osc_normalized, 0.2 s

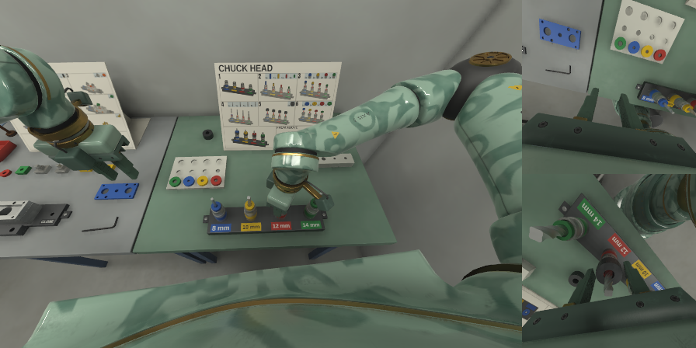R 303 -90 106, 0 0 -100, -81 58 0, 51. L 372 275 216, 0 0 -100, -6 -100 0, 37. Base. Camera 121 -8 544, 54 -7 -84, -12 -99 0

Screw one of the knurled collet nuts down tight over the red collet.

[0.000, -0.006, -0.005, -0.001, -0.002, 0.619, 0.07, 0.000, 0.000, 0.000, 0.000, 0.000, 0.000, 0.33, 0.000, 0.000, 0.000]
